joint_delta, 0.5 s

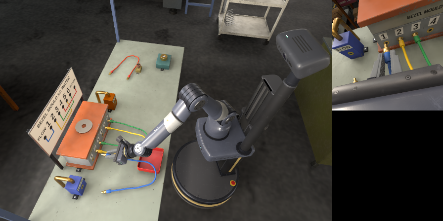R joints -21 48 80 -88 32 -69, 700 124 969, 80 -25 -55, -30 -95 0, 15. Torso joints 503. Base. Camera 523 639 1975, -13 -60 -79, -99 16 4

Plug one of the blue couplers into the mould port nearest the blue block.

R519616410446485549485
